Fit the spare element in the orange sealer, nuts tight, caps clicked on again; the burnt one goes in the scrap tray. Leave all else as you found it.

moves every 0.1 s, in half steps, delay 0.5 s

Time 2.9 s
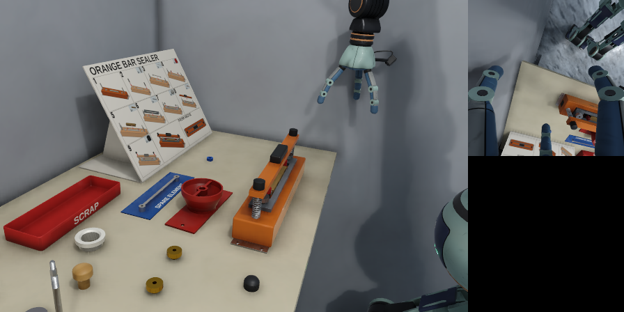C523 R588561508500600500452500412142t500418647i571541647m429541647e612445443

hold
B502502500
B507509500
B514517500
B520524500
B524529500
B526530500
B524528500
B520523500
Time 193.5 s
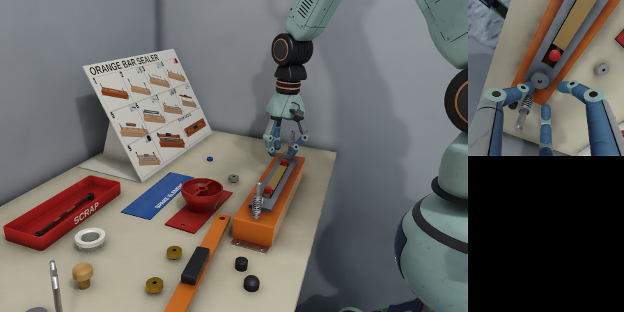C523 R539589481501600500405501532045t500469647i526515647m474515647e570456441

R497502552t500498500
R469502532
R456500477
R462500433
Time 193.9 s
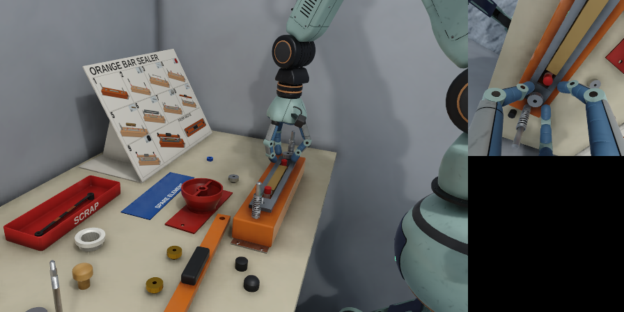C523 R541589472501600500405501532043t500471646i526515647m474515647e571453436

R497500431t500509499
R529498475t500514498
R545500525t500505499
R532500555t500501500
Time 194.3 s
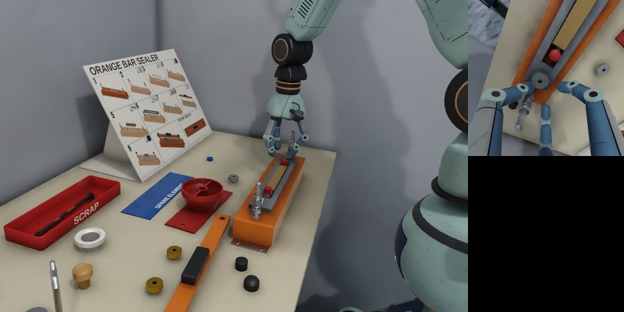C523 R539589481501600500405501532045t500468647i526515647m474515647e570456441

R497502552t500499500
R469502532
R458500477t500499500
R462500433
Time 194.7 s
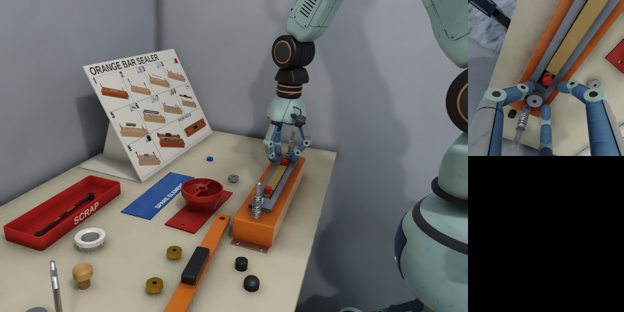C523 R541589472501600500405501532043t500471647i526515647m474515647e571453436

R495500432
R529498475t500514497
R545500525t500505499
R531500553t500501500
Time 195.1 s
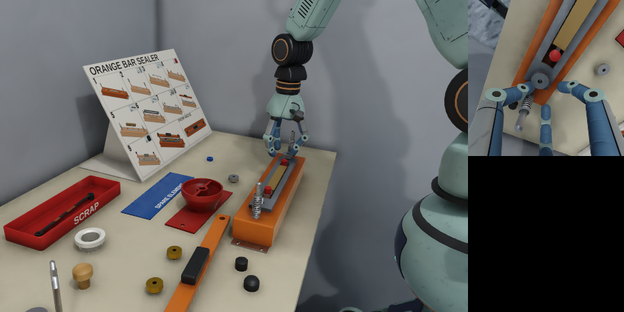C523 R539589481501600500405501532045t500469647i526515647m474515647e570456441

R497502552t500499501
R469502532
R456500477t500499500
R462500433
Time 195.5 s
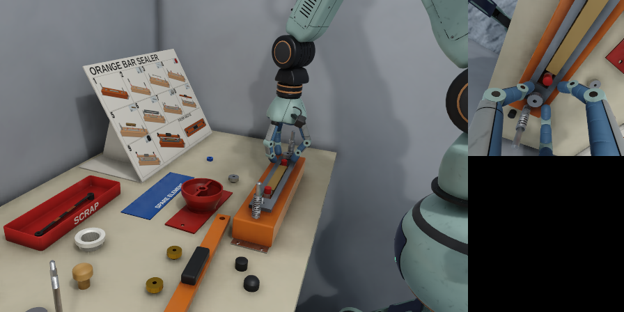C523 R541589472501600500405501532043t500471646i526515647m474515647e571453436

R497502431t500508498
R529498475t500514497
R545500525t500505499
R535500551t500501500
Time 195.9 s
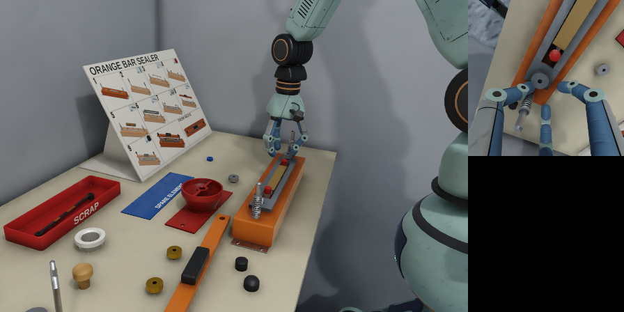C523 R539589481501600500405501532045t500469647i526515647m474515647e570456441

R515500537t500499501
R505500513
R500500500500500500500t500499500
hold
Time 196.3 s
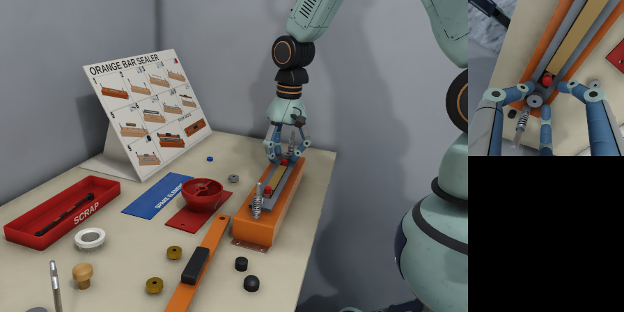C523 R541589472501600500405501532043t500471646i526515647m474515647e571453436

hold
R482500515
R463500521
R455502480500502500500
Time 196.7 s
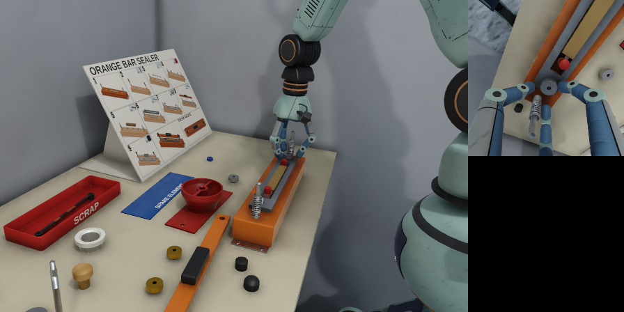C523 R544589479500600500405501532044t500471647i526515647m474515647e572454440

R460500434
R497500431
R530498477t500514497
R545502525t500505499
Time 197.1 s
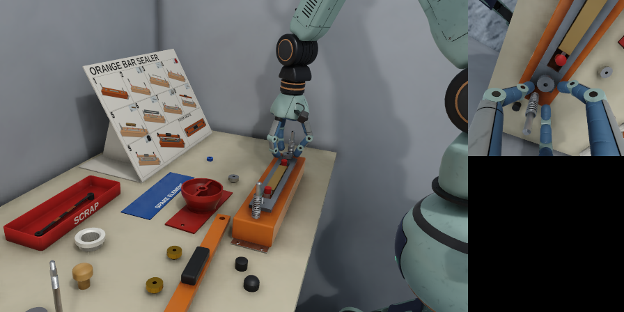C523 R541589481500600500405501532044t500470647i526515647m474515647e571455441

R532500555t500501500
R497500552500500500500
R469500532t500499500
R456502477t500499500
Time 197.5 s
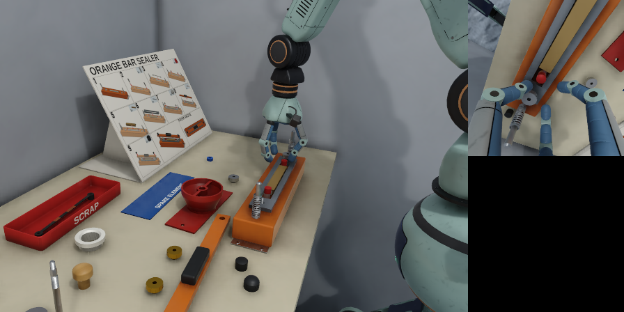C523 R538589471501600500406501533045t500468647i526515647m474515647e569454437

R462500433
R498502429
R529500473t500514498
R543500525t500505499
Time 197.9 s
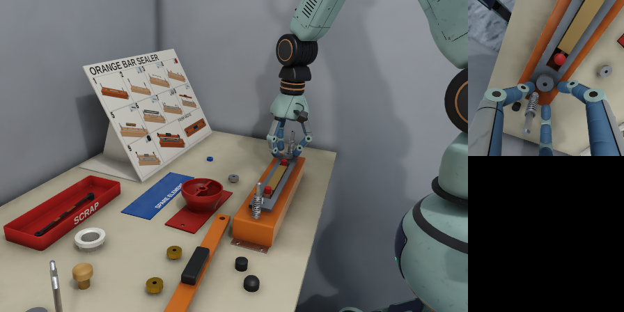C523 R541589481500600500406500533044t500471646i526515647m474515647e571455441

R532500555t500501500
R497500552t500499500
R469500532
R457502479
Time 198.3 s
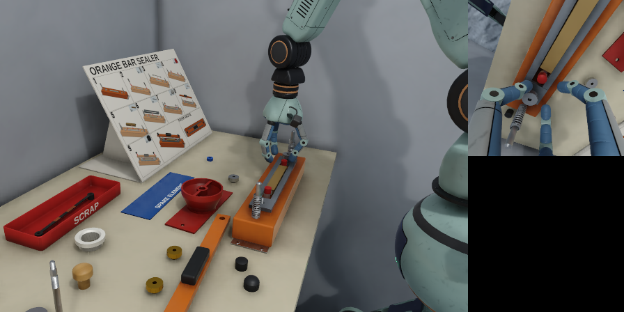C523 R538589471500600500405500532045t500468647i526515647m474515647e570454437

R462500433
R496502429
R529498473t500514498
R545500525t500505499
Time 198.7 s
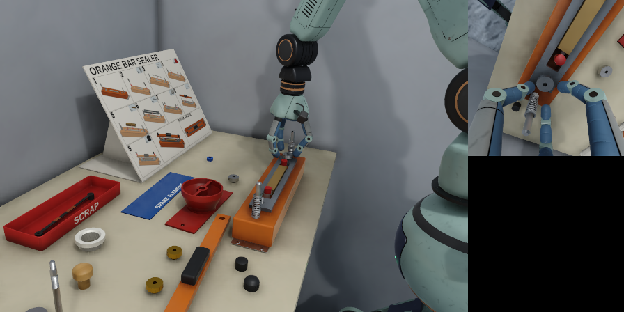C523 R541589481500600500406500533044t500470646i526515647m474515647e571455441

R530500555t500501500
R497502552t500499500
R469502532
R457500479
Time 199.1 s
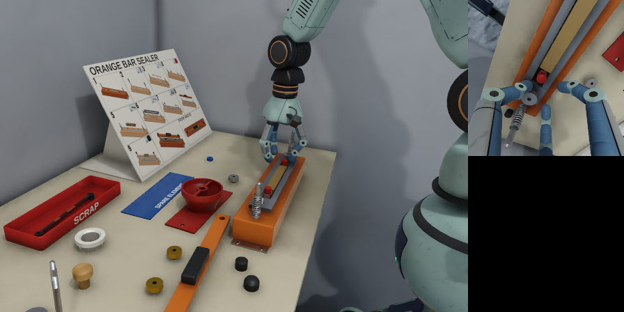C523 R538589471500600500405500533045t500468647i526515647m474515647e569454437

R462500433
R498502429
R527498469t500515497
R541500509t500505499
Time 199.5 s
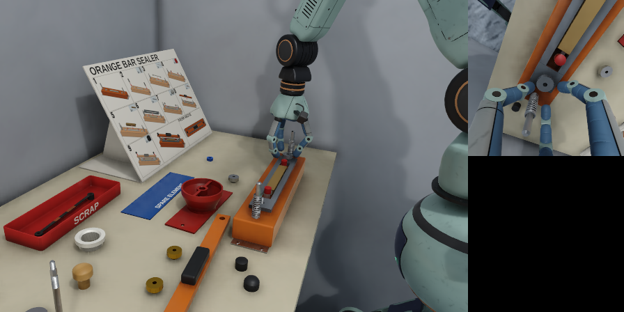C523 R541589481500600500406500533044t500471647i526515647m474515647e571455441

R529500524498494501500t500501500
R512500517500462500500
R502500506500428500500t500499500
R500500500500412500500t500499500
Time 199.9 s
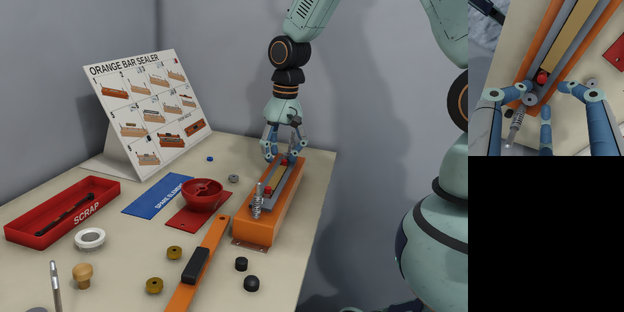C523 R538589471500600500405500532045t500468647i526515647m474515647e569454437

R502500499500408500500
R503502497500406500500i503497500
R504504494499412498500
R503502497499446498500i509498502
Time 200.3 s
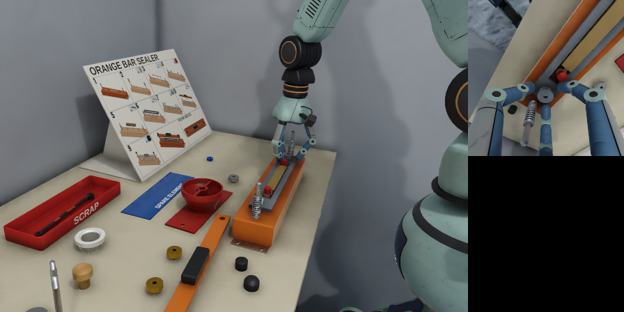C523 R543589475500600500401500513044t500471646i526515647m474515647e572453438

R500500500i504499501
Ri501499500
hold
Rt500505500i495498500m505497500
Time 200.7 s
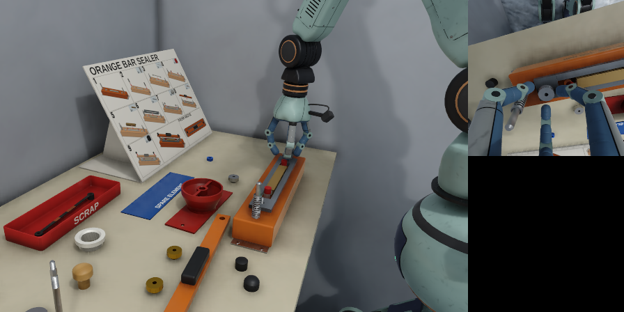C523 R543589475500600500415500448042t500470646i521515645m474515647e572453438

hold
Rt500505500m505497499
Rt500505500i496498500m505497500
Rt500504500i496498500m505497500
Rt500505500i496498500m504498500
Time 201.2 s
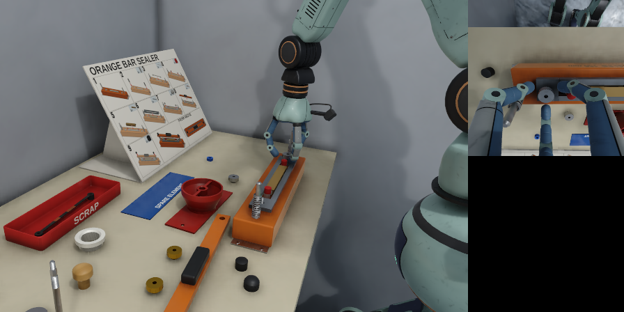C523 R543589475500600500424500435044t500470646i526514646m474515647e572453438

Rt500505500i496498500m505497500
Rt500505500i496498500m505497500
Rt500499500i496498500m501500500
Rt500504498i496497498m505497497
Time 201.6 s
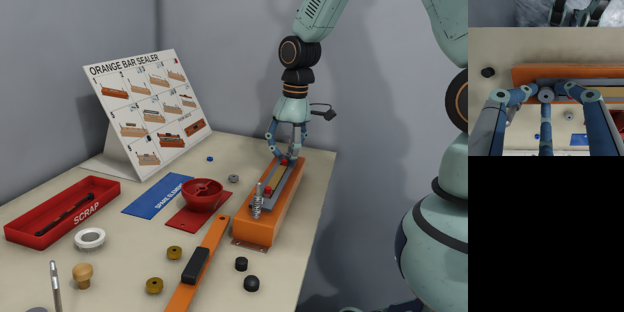C523 R543589475500600500424500435031t500477646i521512647m480511647e572453438

Rt500511495i488493493m513492492
Rt500514494i485491491m517490491
R500500500500502500500
R500500500500514500500
R500500500500526500500
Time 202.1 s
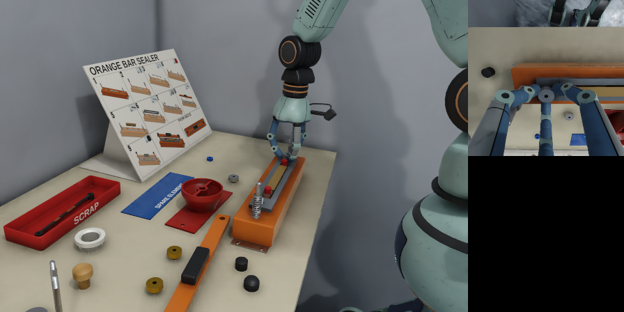C523 R543589475500600500424500435023t500480647i517510647m483510647e572453438

R499500498500532500500m515491491
R499500498500536500500
R502500499500536500500i485494492m514490492
R502498499500534500500t500514493i482494491m515488491
R499498498500534500500t500512494i484496492m512487492
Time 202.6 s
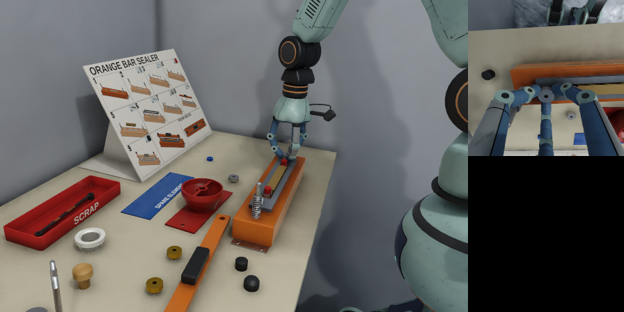C523 R543590475500600500420500441021t500482646i517509646m485509646e572453438

R499500498500534500500t500514493i481496491m513485490
R499498498500534500500t500515493i479495490m515483489
R500498500500532500500t500517492i478494489m517482487
R500500500500526500500i478495489m517481487
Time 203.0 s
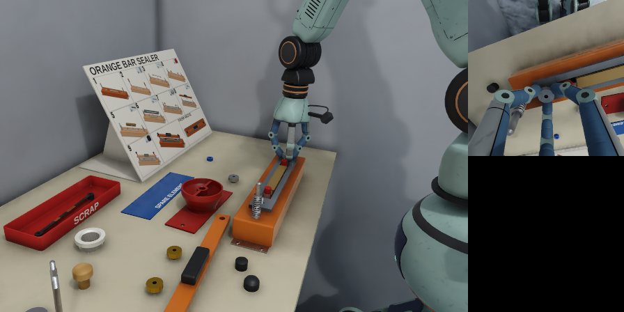C523 R543590475500600500407500464020t500482646i517507646m487511646e572453438

R500498500500516500500
R499498498500512500500i477496489m516480487
R499500498500512500500
R500498500500512500500
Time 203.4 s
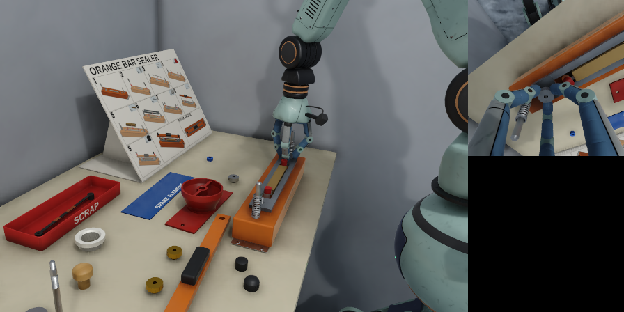C523 R543590475500600500401500488020t500482646i517506645m487511646e572453438

R500498500500512500500
R499500498500512500500t500517491i477497488m516479486
R499500498500512500500
R500498500500514500500
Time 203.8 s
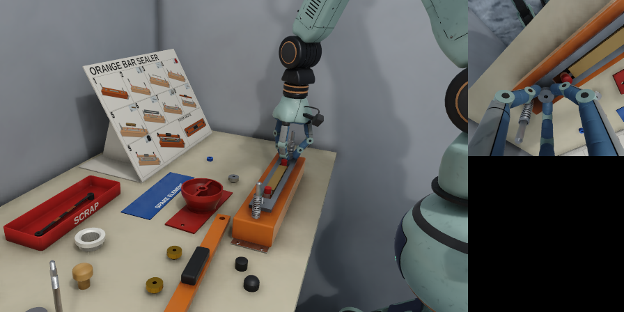C523 R543590475500600500400500501019t500482646i517506646m486511646e572453438

R500500500500496500500
Ri477497489m516479487
hold
hold
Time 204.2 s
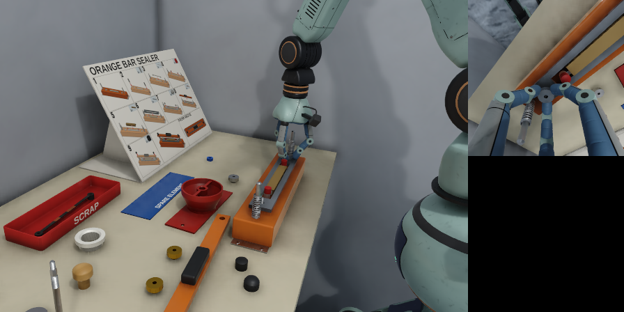C523 R543590475500600500400500509019t500482646i516507646m486510646e572453438

hold
Rt500510495i487496494m512490493
Rt500502499i498499499m502498499
Rt500498500i501501500m499501500
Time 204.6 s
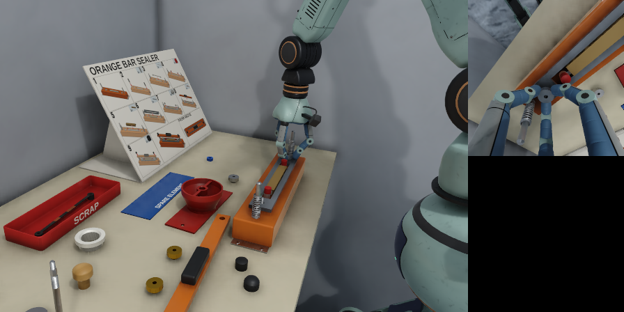C523 R543590475500600500400500508019t500482646i515509646m485508646e572453438

Rt500497500i503502500m497502500
Rt500496500i503503500m496502500
hold
Rt500498500i501501500m497501500
Rt500499500i501501500m498501500
Rt500499500
hold
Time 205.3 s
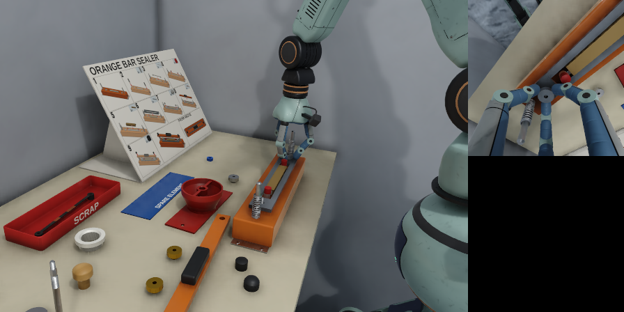C523 R543589475500600500400500508024t500480646i518509646m483510647e572453438

R500492500
R500470500i501500501
R495456498500502500500
R482462496500504500500
R462480494500508500500
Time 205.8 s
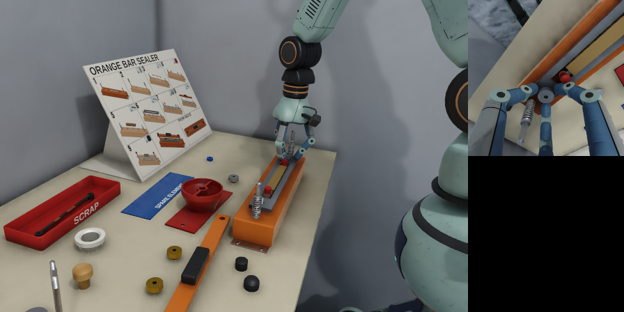C523 R543590475500600500400500508032t500476646i520512646m479512647e572453438

R437504490500514500500
R421522487500518500500
R417534487500518500500
R419540486500518500500
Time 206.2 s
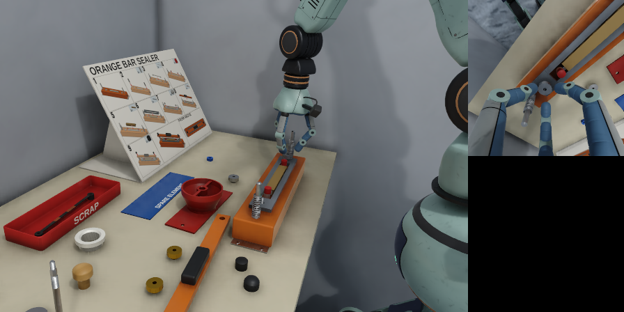C523 R542583474500600500400500509033t500476646i521512647m479512647e575451435

R423544487501518502500
R433544490501516502500
R449540493501512502500
R471530495
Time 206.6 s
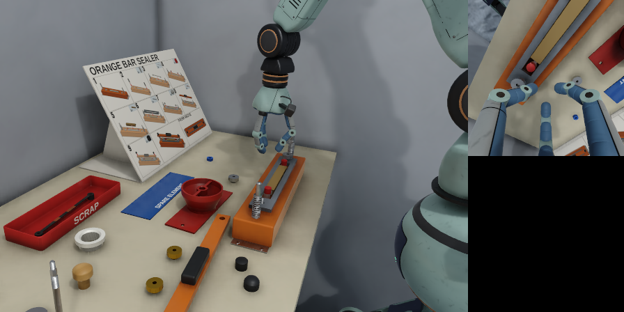C523 R528585472501600500402501520033t500476646i521512647m479512647e569453435

R489514498499502503500
hold
R500500500500500500500
hold
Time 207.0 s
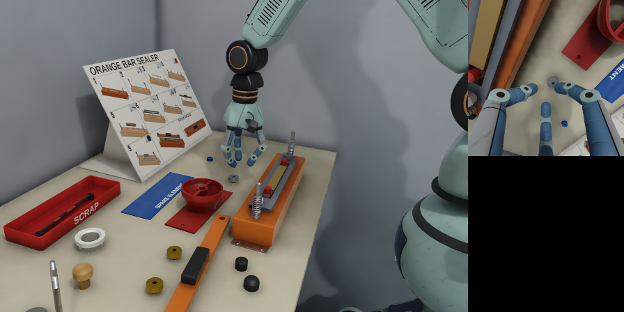C523 R512594469501600500406501533033t500476646i521512647m479512647e557463437

hold
R502516499i499500500
R504530499501498502500
R502534499
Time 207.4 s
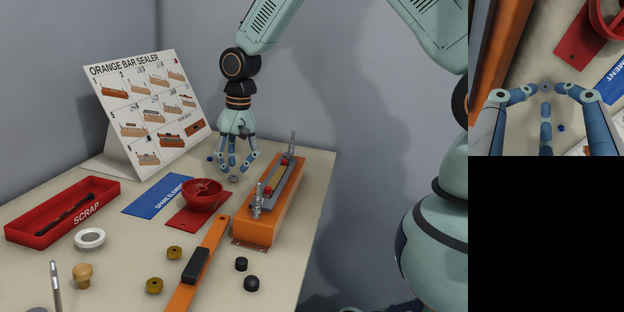C523 R509597468500600500406500534033t500476646i521512647m479512647e554466438

R500530500
R500518500
hold
hold
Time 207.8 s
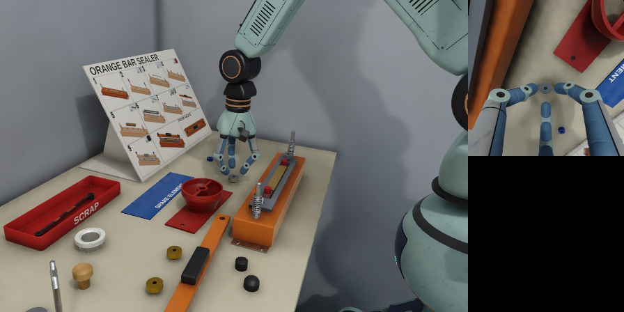C523 R510599468500600500406500534033t500476646i521512647m479512647e553467439

Rt500505500i495497500m505497500
R500500500
Rt500505500i495497500m505497500
Rt500505500i495497500m505497500
